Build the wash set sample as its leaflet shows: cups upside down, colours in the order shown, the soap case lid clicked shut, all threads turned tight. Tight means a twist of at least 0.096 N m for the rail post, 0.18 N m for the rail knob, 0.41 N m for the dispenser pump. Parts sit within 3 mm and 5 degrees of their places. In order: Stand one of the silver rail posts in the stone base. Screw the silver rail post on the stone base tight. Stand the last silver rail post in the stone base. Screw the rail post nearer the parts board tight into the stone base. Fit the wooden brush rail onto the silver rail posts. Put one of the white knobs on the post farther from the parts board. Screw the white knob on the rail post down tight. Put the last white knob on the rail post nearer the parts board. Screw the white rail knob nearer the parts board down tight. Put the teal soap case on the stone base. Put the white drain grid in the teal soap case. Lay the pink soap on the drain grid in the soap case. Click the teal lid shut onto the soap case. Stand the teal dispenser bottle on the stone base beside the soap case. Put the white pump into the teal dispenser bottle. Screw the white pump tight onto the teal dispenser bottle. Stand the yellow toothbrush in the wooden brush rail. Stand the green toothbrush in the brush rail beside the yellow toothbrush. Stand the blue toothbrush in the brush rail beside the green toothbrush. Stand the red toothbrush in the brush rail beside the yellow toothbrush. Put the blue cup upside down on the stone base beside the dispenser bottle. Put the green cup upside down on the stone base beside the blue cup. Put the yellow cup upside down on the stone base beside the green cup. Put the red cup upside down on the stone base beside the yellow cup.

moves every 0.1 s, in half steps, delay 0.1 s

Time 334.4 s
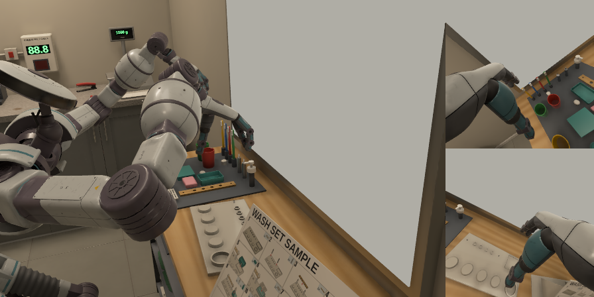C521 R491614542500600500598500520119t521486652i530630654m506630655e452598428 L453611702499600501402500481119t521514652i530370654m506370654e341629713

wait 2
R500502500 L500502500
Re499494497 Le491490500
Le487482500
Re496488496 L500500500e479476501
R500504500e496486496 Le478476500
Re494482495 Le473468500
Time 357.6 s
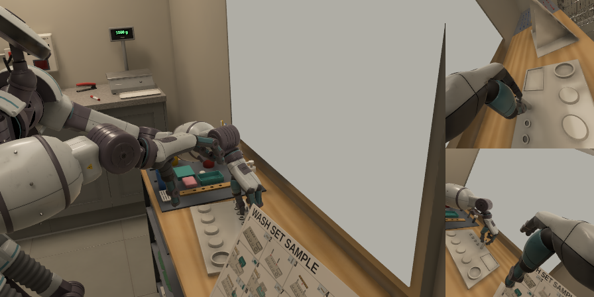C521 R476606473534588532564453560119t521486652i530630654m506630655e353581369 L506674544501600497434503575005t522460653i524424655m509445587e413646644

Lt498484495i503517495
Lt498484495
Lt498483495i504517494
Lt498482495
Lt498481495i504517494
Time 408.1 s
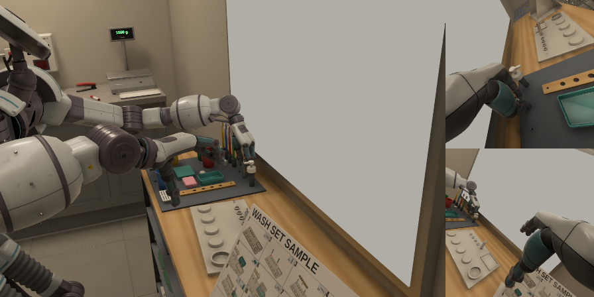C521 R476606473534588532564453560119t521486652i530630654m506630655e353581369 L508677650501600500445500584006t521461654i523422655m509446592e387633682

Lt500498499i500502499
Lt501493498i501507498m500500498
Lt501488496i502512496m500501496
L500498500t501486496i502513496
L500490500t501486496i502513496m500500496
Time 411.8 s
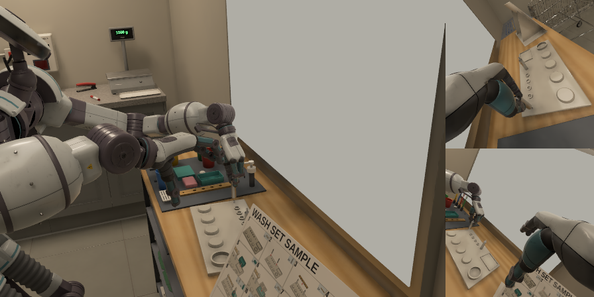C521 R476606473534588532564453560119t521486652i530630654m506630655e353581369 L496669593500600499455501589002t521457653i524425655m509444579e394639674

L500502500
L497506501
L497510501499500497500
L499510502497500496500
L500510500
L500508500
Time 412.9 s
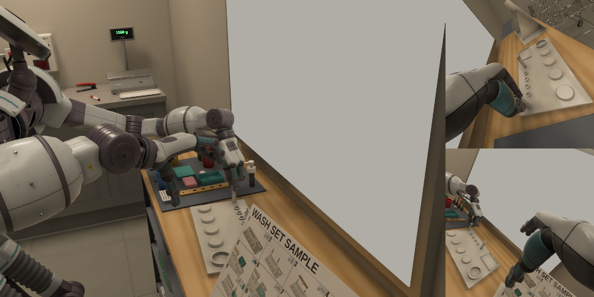C521 R476606473534588532564453560119t521486652i530630654m506630655e353581369 L496674594502600498455503589002t521457653i524425655m509444579e392641674

hold
L500500500
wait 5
Lt502489497i502511497m500500501
Lt500502500i501498500m500500502
Lt499505500i500495500m500500503
Lt500504500m500500504
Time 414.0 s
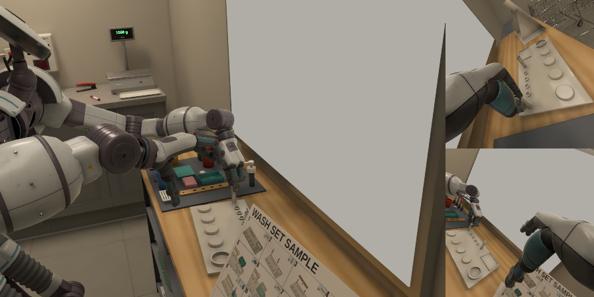C521 R476606473534588532564453560119t521486652i530630654m506630655e353581369 L496674593502600498455503589003t521458653i524424655m509445580e392641674

hold
Lt501501500i499499500m500500503
hold
Lt502496499i500505499m500500502
Lt502488498i502512498
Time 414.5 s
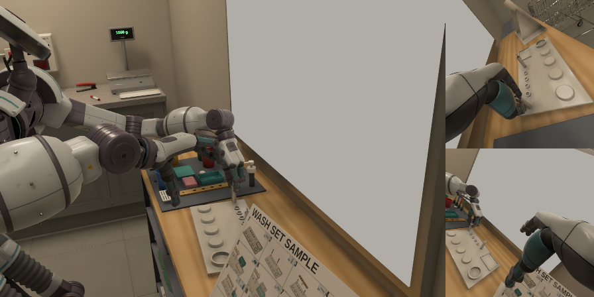C521 R476606473534588532564453560119t521486652i530630654m506630655e353581369 L496674593502600498455503589009t522462653i523420655m509445585e392641674

Lt502482496i503518496
Lt498483496i503517496m500500501
hold
Lt498483495
Lt498482495i503517494
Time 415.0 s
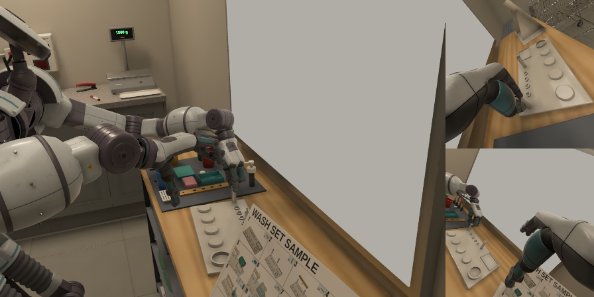C521 R476606473534588532564453560119t521486652i530630654m506630655e353581369 L496674593502600498455503589002t521457653i525425655m509445586e392641674

Li504517494m500500501
Lt499481495i505518494
Lt500480496
Lt502480496i502518494
Li500518495
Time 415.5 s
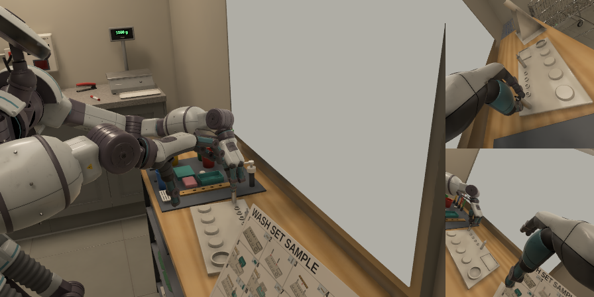C521 R476606473534588532564453560119t521486652i530630654m506630655e353581369 L495674594502600498455503589000t513454654i532428655m509445587e392641674

L502502501t496497500i503503500
Lt495500500i503500500
Lt495501500i504498500
Lt499503500i501496500
Lt505507500i495493500
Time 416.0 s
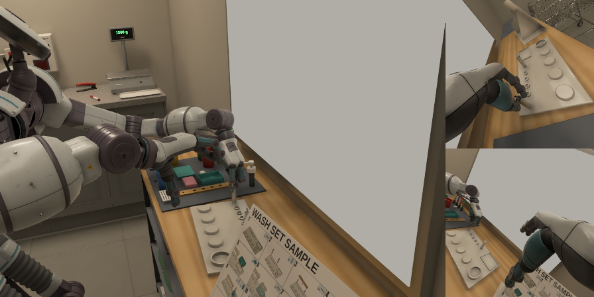C521 R476606473534588532564453560119t521486652i530630654m506630655e353581369 L496674594502600498455503589000t506453654i538429655m509445587e392641674

Lt512508500i489492500
Lt514507500i486493500
Lt511502499i491499499
Lt506493498i497508498
Lt503485496i502516496
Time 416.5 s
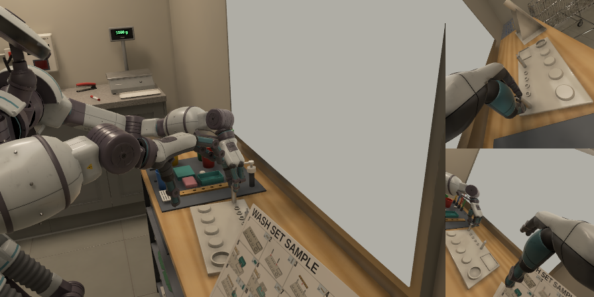C521 R476606473534588532564453560119t521486652i530630654m506630655e353581369 L496674594502600498455503589006t522460653i524421654m509445587e391641674

Lt501483496i502517496
Lt498484496i503517496
Li503517495
Lt498483495
Lt498482495i504518494
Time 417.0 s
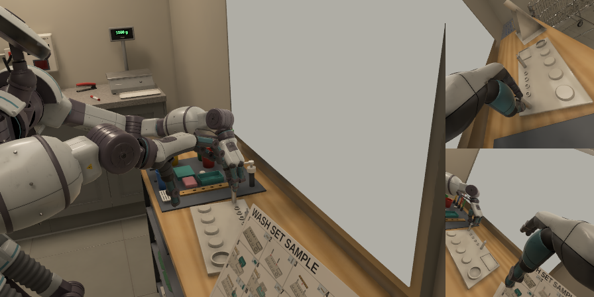C521 R476606473534588532564453560119t521486652i530630654m506630655e353581369 L496674593502600498455503589002t520457653i525424655m509445587e392641674

Lt498481495i504518494
Li504518494
Lt501481496i502518494
Lt503481496i501518494
Lt504481497i499518495
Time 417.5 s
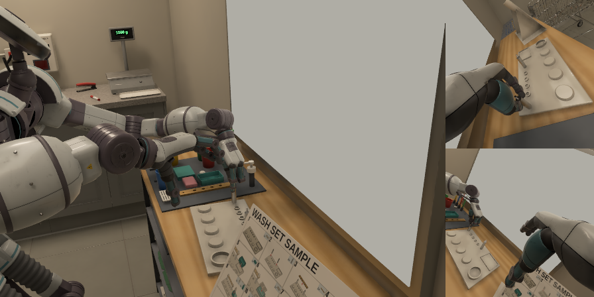C521 R475606473534588532564453560119t521486652i530630654m506630655e353581369 L495674594502600498455503589000t512453653i533428655m509445587e391641674

Lt495499500i503502500
Lt494501500i504499500
Lt496503500i503497500
Lt502506500i498494500
Lt510508500i491492500
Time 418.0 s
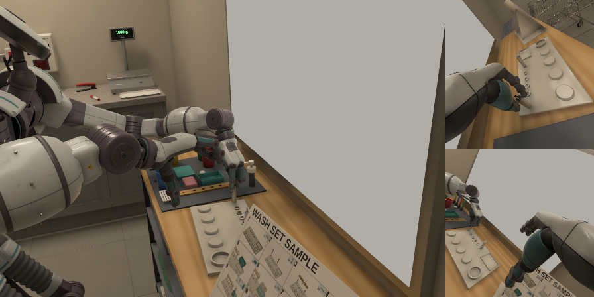C521 R476606473534588532564453560119t521486652i530630654m506630655e353581369 L496674594502600498455503589000t506453654i538428655m509445587e391641674

Lt515508500i487493500
Lt513505499i489496499
Lt507497499i494504499
Lt503488497i499513497
Lt502482496i502518496
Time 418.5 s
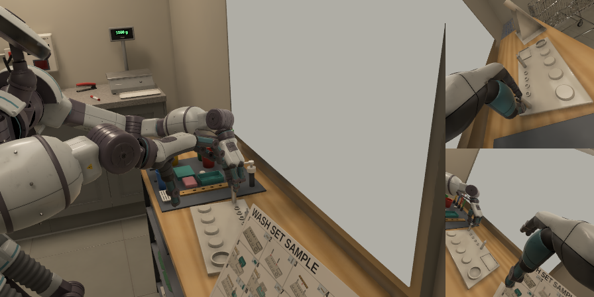C521 R476606473534588532564453560119t521486652i530630654m506630655e353581369 L496674594502600498455503589005t522459653i523423654m509445587e391641674

Lt498484496i503517496
Li503517495
L500502500t498484495i504517494
Lt499483495i504517494
Lt499482495i504518494
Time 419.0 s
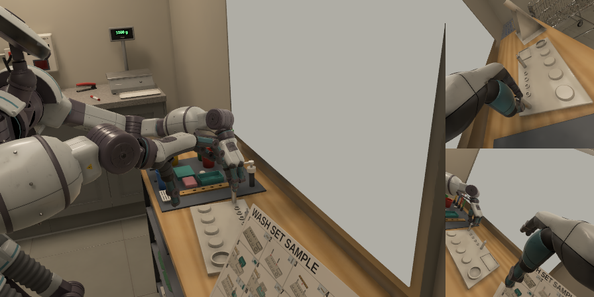C521 R475606473534588532564453560119t521486652i530630654m506630655e353581369 L496674593502600498455503589001t519457653i526425655m509445587e391641674

Lt500481496i504518495
Lt501480496
Lt502480496i501518494
Li499518494
Lt497497500i503503500
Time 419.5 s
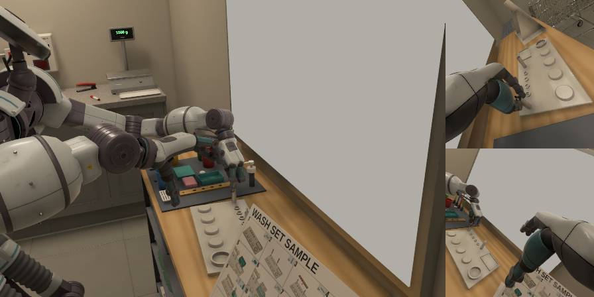C521 R475606473534588532564453560119t521486652i530630654m506630655e353581369 L495674594502600498455503589000t511452653i533429655m509445587e391641674

Lt495500500i504500500
Lt495503500i504497499
Lt499506500i500495500
Lt506508500i494492500
Lt513509500i488492500
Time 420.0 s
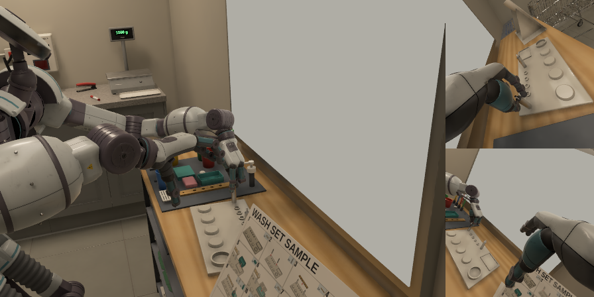C521 R476606473534588532564453560119t521486652i530630654m506630655e353581369 L496674594502600498455503589000t507454653i537427655m509445587e392642674

Lt514507500i487494500
Lt510500499i492501499
Lt505491498i498510498
Lt503483496i502517496
Lt498483496i503518496
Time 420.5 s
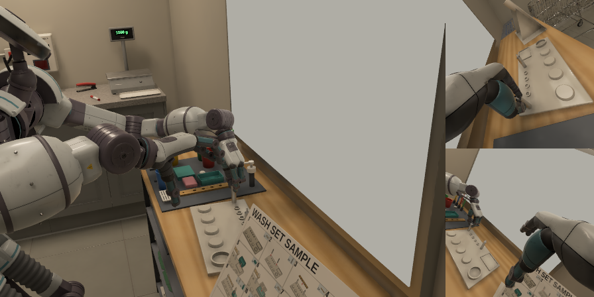C521 R476606473534588532564453560119t521486652i530630654m506630655e353581369 L496674594502600498455503589003t522458653i524424654m509445587e392642674

hold
Li503517495
Lt499483495i504517494
Lt499482495
Lt499481495i504518494
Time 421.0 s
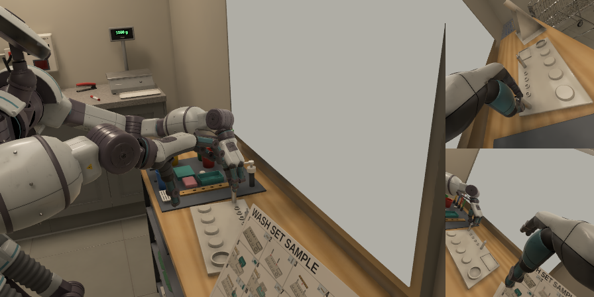C521 R476606473534588532564453560119t521486652i530630654m506630655e353581369 L496674593502600498455503589001t519457653i526425655m509445587e392641674

Lt500480496i503518495
Lt501480496i503518494
Lt503480496i501518494
Lt496496499i503504499
Lt495499500i503501500
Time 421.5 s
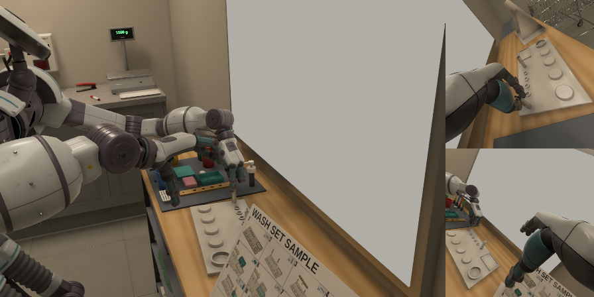C521 R475606473534588532564453560119t521486652i530630654m506630655e353581369 L495674594502600498455503589000t510451653i534430655m509445587e391641674

Lt495501500i504499500
Lt498503500i502497500
Lt504506500i497494500
Lt511509500i490492500
Lt515508500i487493500
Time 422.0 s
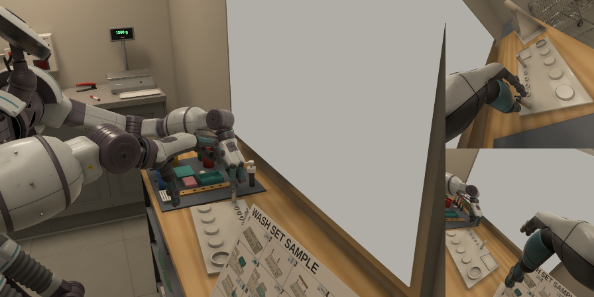C521 R476606473534588532564453560119t521486652i530630654m506630655e353581369 L496674594502600498455503589000t509455654i536425655m509445587e392642674

Lt512503499i490497499
Lt507495498i496506498
Lt503486497i500514497
Lt502483496i502517496
Lt498484496i503517496
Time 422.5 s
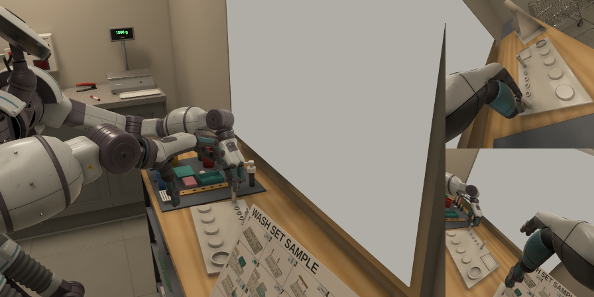C521 R476606473534588532564453560119t521486652i530630654m506630655e353581369 L496674593502600498455503589003t522457653i524424654m509445587e392642674

hold
Lt497483495
Lt498482495i504517494
Lt498481495i504518494
Lt499480495i504518494
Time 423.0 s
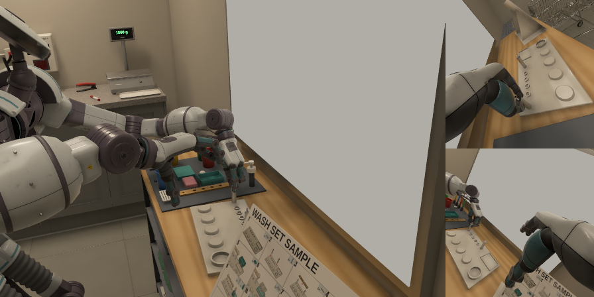C521 R475606473534588532564453560119t521486652i530630654m506630655e353581369 L496674593502600498455503589001t518456653i527425655m509445587e391641674

Lt501480496i502518494
Li501518495
Lt505481497
Lt497498500i503502500
Lt495501500i504498500
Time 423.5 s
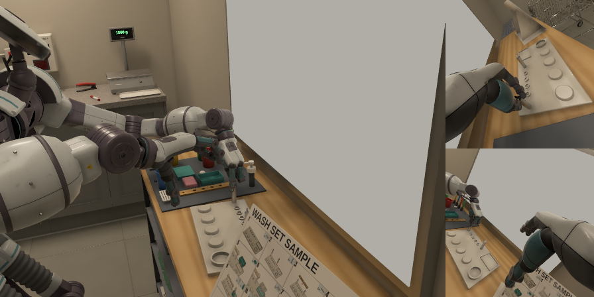C521 R475606473534588532564453560119t521486652i530630654m506630655e353581369 L495674594502600498455503589000t510451654i535431655m509445587e391641674

Lt496502500
Lt500505500i499495500
Lt508508500i493492500
Lt514508500i488492500
Lt514506500i488495500
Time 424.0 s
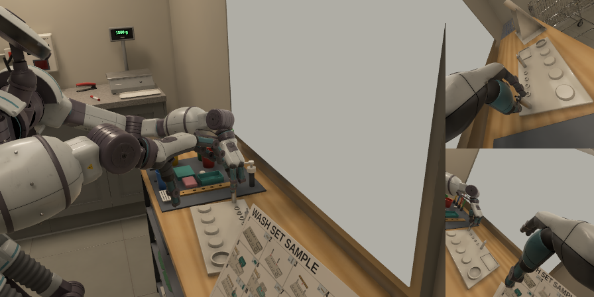C521 R476606473534588532564453560119t521486652i530630654m506630655e353581369 L496674594502600498455503589003t511457654i533423655m509445587e392642674

Lt509498499i493502499
Lt504489497i499511497
Lt502483496i502517496
Lt498484495i503517495
Lt498484495
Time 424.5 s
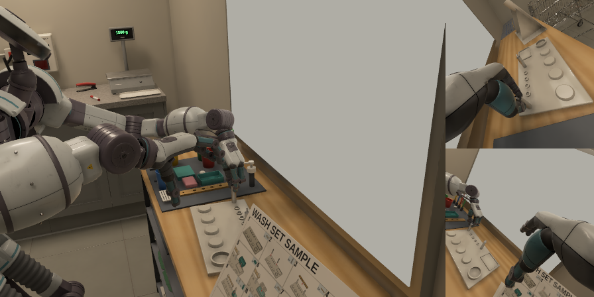C521 R476606473534588532564453560119t521486652i530630654m506630655e353581369 L496674594502600498455503589002t522457653i524424655m509445587e392642674

Lt498484495i503517495
Lt498483495
Lt499482495i504518494
Lt499481496
Lt500480496i503518495
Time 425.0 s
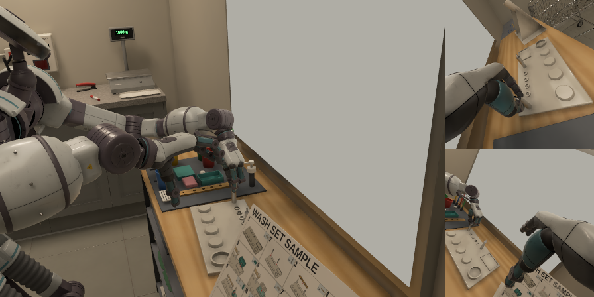C521 R476606473534588532564453560119t521486652i530630654m506630655e353581369 L496674593502600498455503589001t517456653i528426655m509445587e391642674

Li502518495
Lt503480496
Lt495496499i503503499
Lt495499500i504500500
Lt495501500i505499500
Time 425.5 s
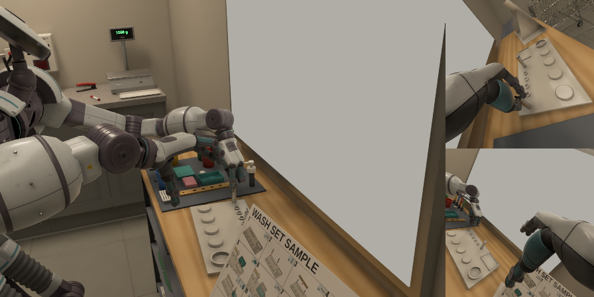C521 R475606473534588532564453560119t521486652i530630654m506630655e353581369 L495674594502600498455503589000t509452653i535429655m509445587e391641674

Lt499503500i502497500
Lt505507500i495493500
Lt512508500i488492500
Lt514507500i486494500
Lt511502499i491499499
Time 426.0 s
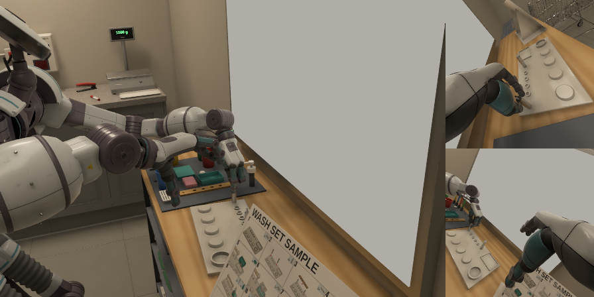C521 R476606473534588532564453560119t521486652i530630654m506630655e353581369 L496674594502600498455503589005t515459654i530422655m509445587e392642674

Lt506493498i497508498
Lt503485496i502515496
Lt502483496i503517496
Lt498484496i503517496
Li502517495
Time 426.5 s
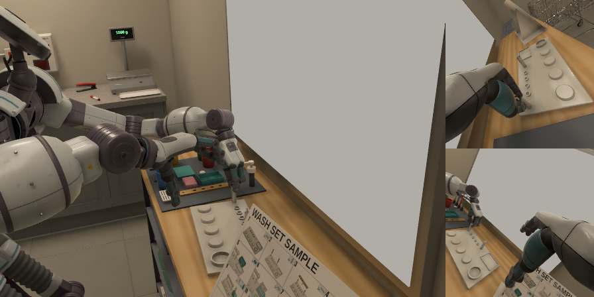C521 R476606473534588532564453560119t521486652i530630654m506630655e353581369 L496674594502600498455503589002t523457653i524424655m509445587e392641674

Lt497483495i503517494
Lt498482495i504517494
Lt498481495i505518494
Lt499480496
Lt501480496i502518494
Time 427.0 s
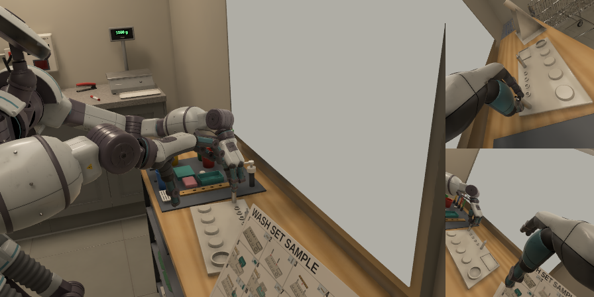C521 R476606473534588532564453560119t521486652i530630654m506630655e353581369 L496674593502600498455503589000t515455653i529426655m509445587e391641674

Li501518494
Lt505481496
Lt496498500i504502500
Lt494501500i505499500
Lt496503500i504498500
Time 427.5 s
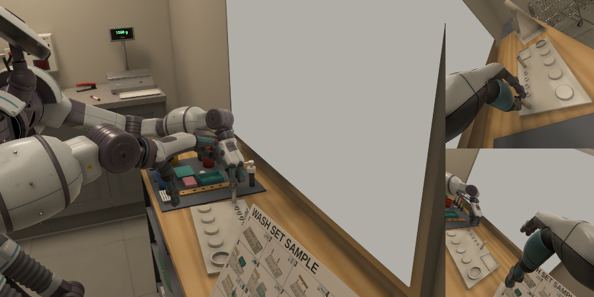C521 R475606473534588532564453560119t521486652i530630654m506630655e353581369 L495674594502600498455503589000t509452654i536430655m509445587e391641674

Lt502506500i498494500
Lt509508500i491492500
Lt514508500i486493500
Lt513504499i489497500
Lt508497498i495504499
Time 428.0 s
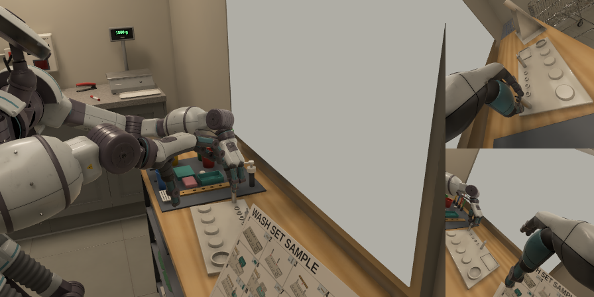C521 R476606473534588532564453560119t521486652i530630654m506630655e353581369 L496674594502600498455503589007t517460654i527421655m509445587e392642674

Lt504488497i500513497
Lt502483496i502517496
Lt498484496i503517495
Lt498484496
Li503517494
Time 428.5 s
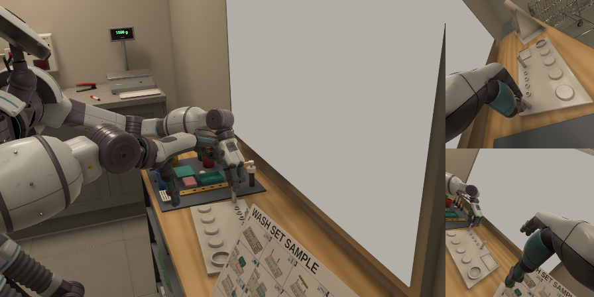C521 R476606473534588532564453560119t521486652i530630654m506630655e353581369 L496674593502600498455503589002t521457653i524424655m509445587e392641674

Lt498483495i503517494
Lt498482495i504518494
Lt499481496i505518495
L502502501t500480496
Li501518495
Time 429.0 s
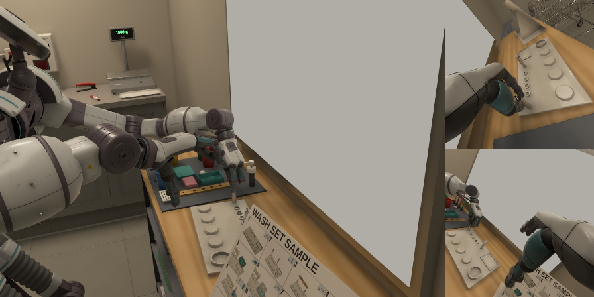C521 R475606473534588532564453560119t521486652i530630654m506630655e353581369 L496674594502600498455503589000t514455653i531427655m509445587e391641674

Lt504481496i499518494
Lt496497500i503503500
Lt495500500i505500500
Lt495501499i504498499
Lt500504499i501496499
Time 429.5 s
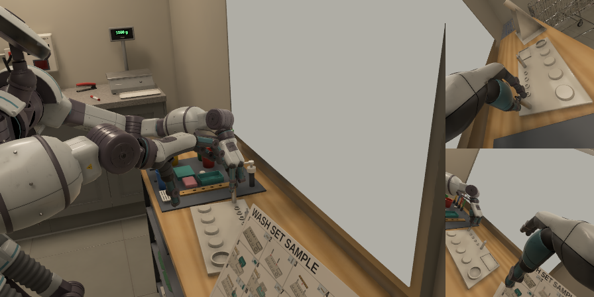C521 R476606473534588532564453560119t521486652i530630654m506630655e353581369 L496674594502600498455503589000t507452654i537430655m509445587e391641674

Lt507508500i494493500
Lt513509500i488492500
Lt514507500i487494500
Lt509500499i492500499
Lt505491498i498510498
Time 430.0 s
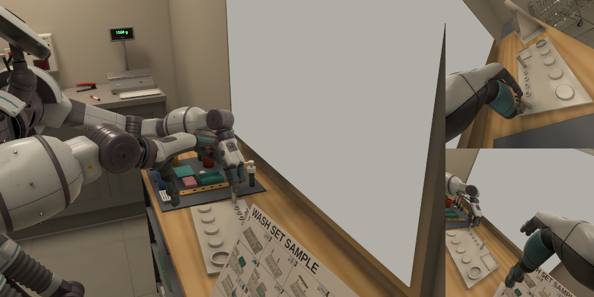C521 R476606473534588532564453560119t521486652i530630654m506630655e353581369 L496674594502600498455503589008t520461653i525420654m509445587e392642674

Lt502483497i501517497
Lt498483496i502518496
Li503517495
Lt498484495
Lt498483495i504517494
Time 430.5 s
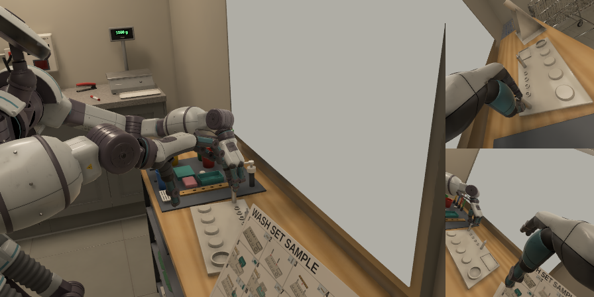C521 R475606473534588532564453560119t521486652i530630654m506630655e353581369 L496674593502600498455503589002t520457653i524425655m509445587e392642674

Lt499482495i505517494
Lt499481495i505518494
Lt500480496
Li501518495
Lt504481497i500518495
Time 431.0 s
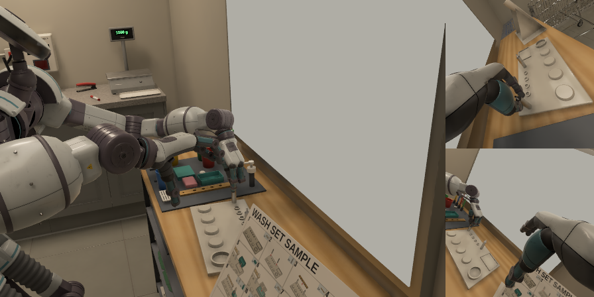C521 R475606473534588532564453560119t521486652i530630654m506630655e353581369 L495674594502600498455503589000t513454653i531427655m509445587e391642674

Lt496497500i503504500
Lt495499499i504501499
Lt495501499i505499499
Lt498502500i503497500
Lt504507500i497494500
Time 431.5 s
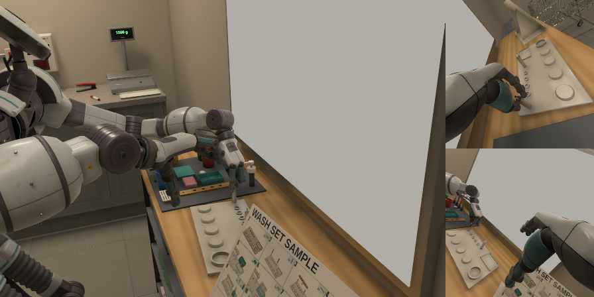C521 R476606473534588532564453560119t521486652i530630654m506630655e353581369 L496674594502600498455503589000t506452653i538429655m509445587e391642674

Lt511509500i490492500
Lt515508500i486493500
Lt511503500i489498500
Lt506494499i495506499
Lt503485497i501515497
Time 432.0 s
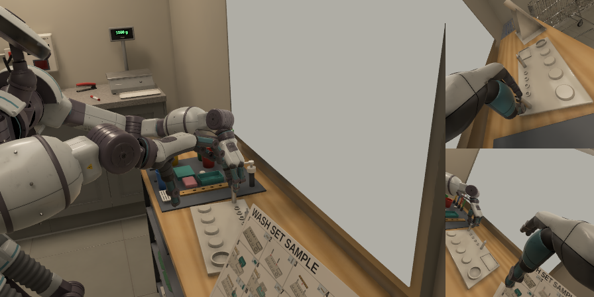C521 R476606473534588532564453560119t521486652i530630654m506630655e353581369 L496674594502600498455503589008t521461653i524421655m509445587e391642674

Lt502482496i503518496
Lt498484495i503517495
hold
Lt498484495i504517494
Lt498483495
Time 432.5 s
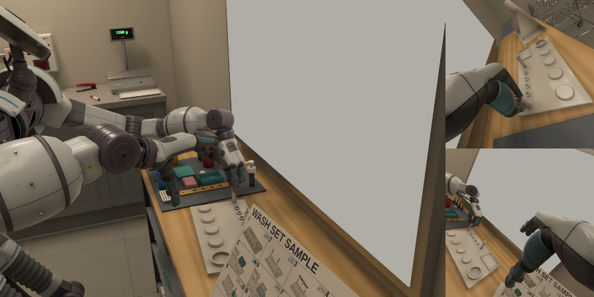C521 R476606473534588532564453560119t521486652i530630654m506630655e353581369 L496674593502600498455503589002t520457653i524425655m509445587e391642674

Lt499481495i504518494
Li503518494
Lt501480496
Lt503481497i501518495
Lt504481497i500518495
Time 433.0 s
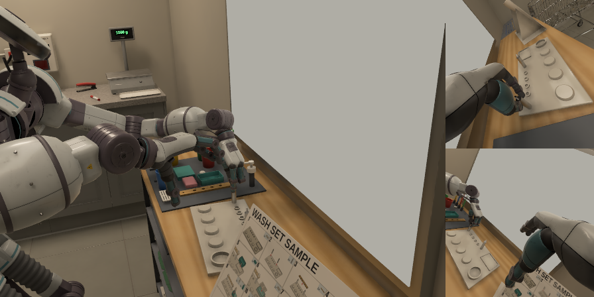C521 R476606473534588532564453560119t521486652i530630654m506630655e353581369 L496674594502600498455503589000t513454653i532427655m509445587e391642674

Lt496498500i504503500
Lt494501499i505500499
Lt496503500i504498499
Lt501506500i499495500
Lt508508500i492492500
